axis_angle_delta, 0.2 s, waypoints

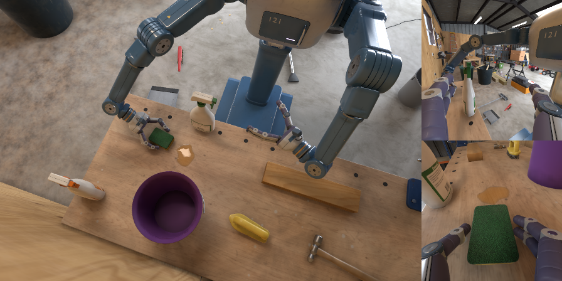R 595 -352 25, 14 81 -57, 98 -18 -1, 74, tips 0 -46 146, 12 45 147, -12 45 147. L 474 34 254, -48 -88 0, -88 48 -1, 126, tips 0 75 145, 12 -74 147, -12 -74 147. Camera 898 -25 1059, -33 -11 -94, -32 95 0

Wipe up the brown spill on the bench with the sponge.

right position: 0.2 -0.1 0.1; rotation: -0.83 -0.54 -0.17 0.5; gripper: 8.0; thumb: 0.0 -0.4 0.0; index: 0.0 0.3 0.0; middle: 0.0 0.3 0.0
left position: 0.0 0.1 -0.1; rotation: 0.91 0.37 0.19 0.5; gripper: 12.5; thumb: 0.0 0.0 0.0; index: 0.0 0.1 0.0; middle: 0.0 0.1 0.0
